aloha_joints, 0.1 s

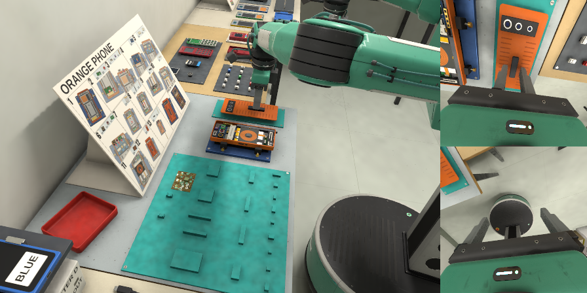R joints 92 36 -79 124 97 -99 88, 439 -105 959, 0 0 -100, 0 -100 0, 110. L joints 103 27 -114 98 99 -71 76, 588 100 847, 0 0 -100, 16 -99 0, 26. Torso joints 537. Base. Camera 423 982 1406, 23 -73 -64, -94 -34 6
[1.801, 0.474, -1.981, 1.711, 1.734, -1.243, 1.325, 0.23, 1.597, 0.629, -1.385, 2.159, 1.699, -1.727, 1.542, 1.00, 0.537, 0.000, 0.000, 0.000]

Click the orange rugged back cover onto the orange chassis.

[1.782, 0.472, -1.987, 1.708, 1.717, -1.230, 1.329, 0.23, 1.597, 0.629, -1.386, 2.159, 1.699, -1.727, 1.542, 1.00, 0.537, 0.000, 0.000, 0.000]
